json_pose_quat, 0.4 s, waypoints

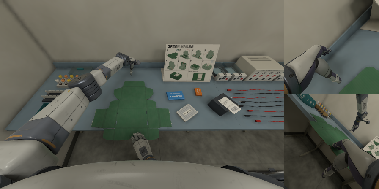R 246 29 -10, 32 15 -94, 83 43 35, 96, tips 15 -12 123, 21 104 125, 4 107 125, -13 106 122, -28 103 103. L 825 74 104, 19 -5 -98, -95 25 -20, 96, tips 15 12 123, 21 -106 124, 4 -106 125, -12 -107 122, -28 -101 104. Base. Head 0 52. Camera 124 0 636, 62 0 -79, 0 -100 0
{"right": {"position": [0.246, 0.029, -0.010], "rotation": [0.096, 0.514, 0.839, 0.151], "gripper": 0.096, "thumb": [0.015, -0.012, 0.123], "index": [0.021, 0.104, 0.125], "middle": [0.004, 0.107, 0.125], "ring": [-0.013, 0.106, 0.122], "little": [-0.028, 0.103, 0.103]}, "left": {"position": [0.825, 0.074, 0.104], "rotation": [0.059, -0.606, 0.789, -0.078], "gripper": 0.096, "thumb": [0.015, 0.012, 0.123], "index": [0.021, -0.106, 0.124], "middle": [0.004, -0.106, 0.125], "ring": [-0.012, -0.107, 0.122], "little": [-0.028, -0.101, 0.104]}, "base": [0.000, 0.000, 0.000], "head": [-0.001, 0.906]}

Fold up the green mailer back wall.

{"right": {"position": [0.247, 0.028, -0.025], "rotation": [0.093, 0.515, 0.839, 0.148], "thumb": [0.015, -0.013, 0.123], "index": [0.021, 0.106, 0.124], "middle": [0.004, 0.106, 0.125], "ring": [-0.012, 0.106, 0.122], "little": [-0.029, 0.105, 0.102]}, "left": {"position": [0.826, 0.074, 0.103], "thumb": [0.015, 0.011, 0.123], "index": [0.021, -0.105, 0.124], "little": [-0.028, -0.104, 0.102]}, "head": [-0.003, 0.907]}
